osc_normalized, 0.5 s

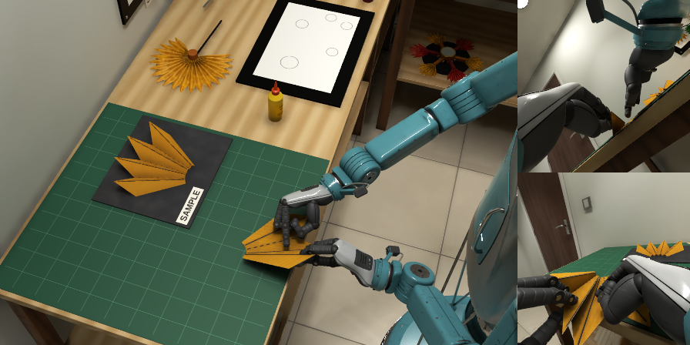R 498 70 16, 3 82 -57, 97 11 21, 0, tips 21 44 80, 17 48 124, 6 43 74. L 448 102 28, 88 12 -45, -45 -4 -89, 0, tips 15 -41 124, 23 -52 125, 7 -53 124. Base. Camera 316 756 1196, 20 -57 -80, -95 -32 -1

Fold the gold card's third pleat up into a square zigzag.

[0.002, -0.018, 0.000, 0.000, 0.000, 0.000, 1.00, 0.000, 0.000, 0.000, 0.000, 0.008, 0.001, 0.000, 0.000, 0.000, 0.004, -0.039, -0.047, 0.380, 0.016, 0.016, 1.00, 0.000, 0.000, 0.000, 0.000, 0.000, 0.000, 0.000, 0.000, 0.000, 0.000, 0.000, 0.000]
